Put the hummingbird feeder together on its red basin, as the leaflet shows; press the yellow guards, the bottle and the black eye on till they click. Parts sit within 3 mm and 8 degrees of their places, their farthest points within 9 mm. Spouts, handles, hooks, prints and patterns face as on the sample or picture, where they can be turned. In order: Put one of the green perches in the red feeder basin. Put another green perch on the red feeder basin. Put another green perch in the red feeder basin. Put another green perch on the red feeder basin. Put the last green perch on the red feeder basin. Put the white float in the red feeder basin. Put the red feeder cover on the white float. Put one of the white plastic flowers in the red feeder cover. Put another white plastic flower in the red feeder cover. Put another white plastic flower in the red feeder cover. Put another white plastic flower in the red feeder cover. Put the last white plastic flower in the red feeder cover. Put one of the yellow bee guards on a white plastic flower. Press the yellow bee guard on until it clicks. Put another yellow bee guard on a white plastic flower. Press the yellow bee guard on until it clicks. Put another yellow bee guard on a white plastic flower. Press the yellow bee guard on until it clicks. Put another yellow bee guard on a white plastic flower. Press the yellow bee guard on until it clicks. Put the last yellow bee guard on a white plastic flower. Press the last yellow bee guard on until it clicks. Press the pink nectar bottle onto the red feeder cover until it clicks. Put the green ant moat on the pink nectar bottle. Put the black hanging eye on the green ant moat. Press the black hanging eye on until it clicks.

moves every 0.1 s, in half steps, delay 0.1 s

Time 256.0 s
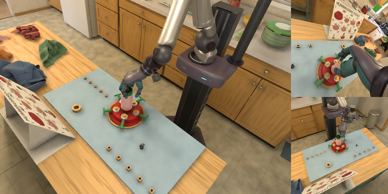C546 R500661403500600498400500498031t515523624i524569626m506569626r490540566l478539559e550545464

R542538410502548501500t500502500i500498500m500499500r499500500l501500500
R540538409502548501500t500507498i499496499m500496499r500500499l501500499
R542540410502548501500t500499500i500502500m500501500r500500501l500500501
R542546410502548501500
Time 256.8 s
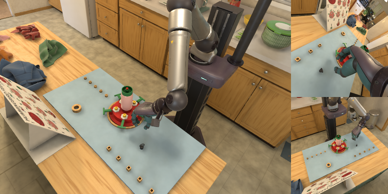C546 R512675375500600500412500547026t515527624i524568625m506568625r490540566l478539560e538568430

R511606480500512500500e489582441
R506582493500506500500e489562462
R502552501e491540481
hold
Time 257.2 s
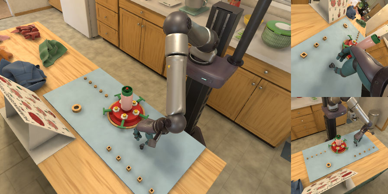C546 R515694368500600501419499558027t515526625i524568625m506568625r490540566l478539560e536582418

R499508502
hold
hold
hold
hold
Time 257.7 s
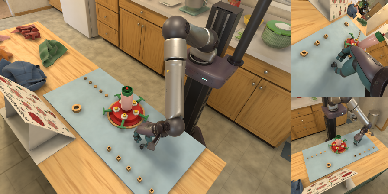C546 R515697368500600500419500558027t515526625i524568625m506568625r490540566l478539560e536584417

hold
R499512504
R499526504
R499540504
R499542502
R499538502
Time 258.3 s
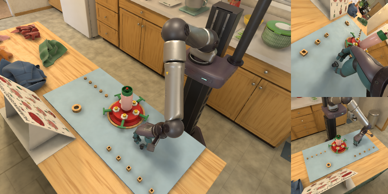C546 R515701368500600501419500558027t515526625i524568625m506568625r490540566l478539560e536586416

R499528502
R499516502
hold
hold
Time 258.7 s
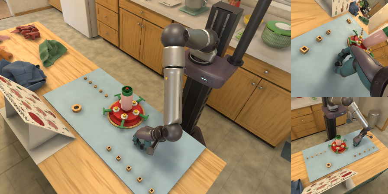C546 R515706368500600501419500558027t515526625i524568625m506568625r490540566l478539560e536590414

Rt500506500i500496501m500496501
Ri500496501
Rt500506500i500495500m500496500
Rt500506500i500493500m500494500
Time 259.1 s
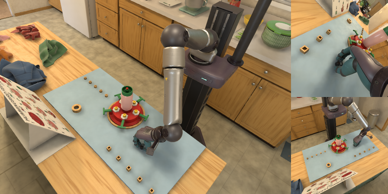C546 R515706368500600500419500558021t515529625i524566626m506565626r490540566l478539560e536590414

Rt500505500i500493500m500494500
Rt500505500i500493500
Rt500501499i500494499m500499499
Rt500506498i499496498m500498498r500500499l501500499
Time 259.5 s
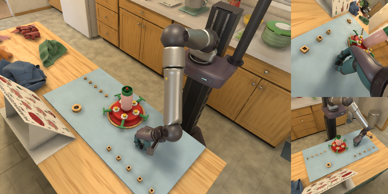C546 R515706368500600500419500558012t515533625i524559626m506560626r490540566l478539560e536590414

Rt501511497i499496498m500496498r500500497l501500498
Rl501500497
R501496502t502510497r500500497
R499480504i499495498r500500497l500500497
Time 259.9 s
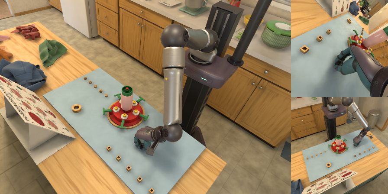C546 R515706368500600500419500558010t515534625i524558626m506559625r490540564l479539558e536590414

R498458506r500500497e497472518
R495422511498496501500e500446533
R492396521500494500500r500500497l501501498e501426550
R486380538500490500500e505408567
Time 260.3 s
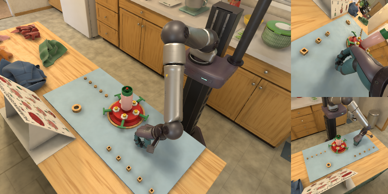C546 R515701368500600500419500558009t515535624i524559626m506559625r490540561l479539555e536586416

R479378555500486500500e508400581
R470386573500480500500t501508498r500501498l500500498e510398596
R464398588500476500500e514400605
R459410601500472500500e520406613
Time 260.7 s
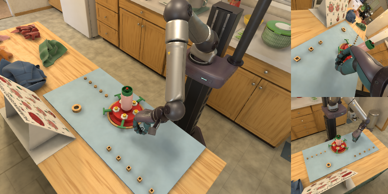C546 R512682375500600500415500552009t515535624i524559626m506559625r490540559l479540553e537570428

R457420609500470500500t502510497i499494498m500495498r499501499l500501499e527412617
R454424612500470500500t502512496r499501499e537418619
R453428614502470501500i498493498
R454428612500470500500r500501499l500501499
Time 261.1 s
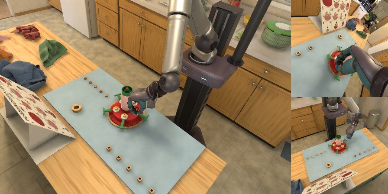C546 R505668392500600500407500537009t515535624i524558625m506559625r490542557l479541552e541555448

R454430612500468500500m500494498
R457440609500470500500r500501499
R461456601502472501500
R473486571502480501500
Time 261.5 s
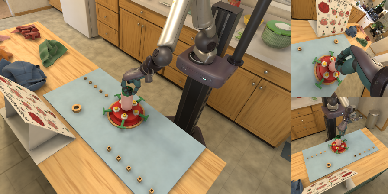C546 R497657410500600499402500521009t515535624i524559626m506559626r490542556l478542551e552544465

R483512541
R494520515
hold
hold
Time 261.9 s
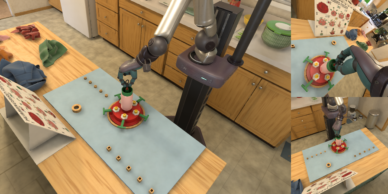C546 R493656419500600500401500512009t515535624i524559626m506559626r490543556l478542551e556542470

hold
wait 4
R501500502500502500500
R501500502501506502500e492504498
R504502501505512505500e487506493
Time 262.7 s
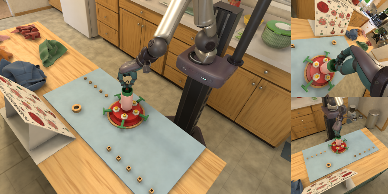C546 R493657419500600500401500512009t515535624i524559626m506559626r490543556l478542551e555542470

R504502501507514506500
R504502499507514506500
R504502499507514506500
R502504501505512505500
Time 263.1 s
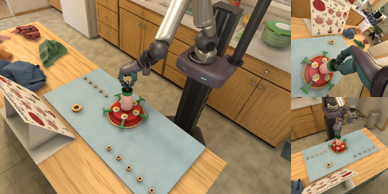C546 R493657419497600503402497519009t515535624i524559626m506559626r490543556l478542551e553543468

R502508501503508503500
R501512502
R501514502
R501512502
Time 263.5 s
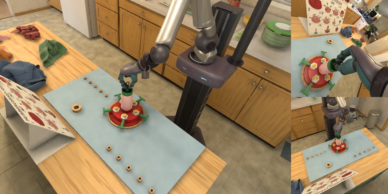C546 R493658419496600506403494524009t515535624i524559626m506559626r490543556l478542551e551544466

R501508502
hold
hold
hold
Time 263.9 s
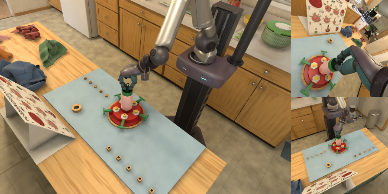C546 R493660419496600506403494524009t515535624i524559626m506559626r490543556l478542551e550545465

Rt500506499i499496499m500497499
Rt500501500i500499500m500499500
Rt500498500i500502500m500502500
Rt500496500i500504500m500504500
Rt500493499i500509499m500508499r500499502l500499501
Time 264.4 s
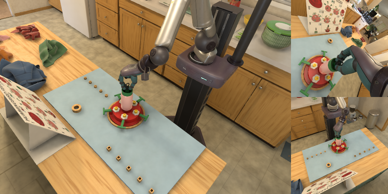C546 R493660419496600506403494524011t515533625i524559626m506560626r490543556l478542551e550545465

Rt500493499m500508499r500499504l500498504
Rt500496500i500505500m500504500l501497504
Ri500501500r500499506l501498505
R501490502i500499500l500500503
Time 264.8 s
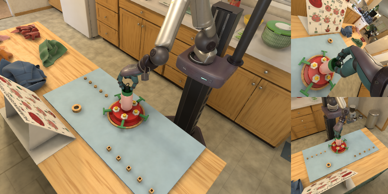C546 R493660419496600506403494524026t515527624i524568625m506568625r490542559l478540554e550545465

R501470502r500500503l500500503
R501452502r500500502l500500503
R502442501r500500502l501500502
R502450501
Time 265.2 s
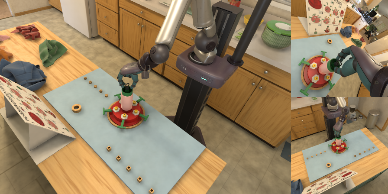C546 R493657419496600506403494524026t515526624i524567625m506567625r490541564l478539558e553543466

R502468501r500500502l501500501
R499484502r500499501l500500501
hold
hold
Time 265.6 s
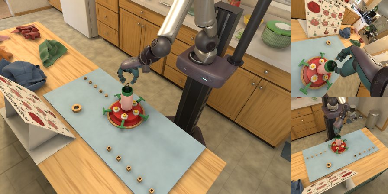C546 R494651419496600506403494524026t515526624i524567625m506567625r490541566l479539560e557541468

hold
hold
Rt500497501i499505502m500497498
Rt500486502i498517503m499485487
Rt500473501i496529501m499476468
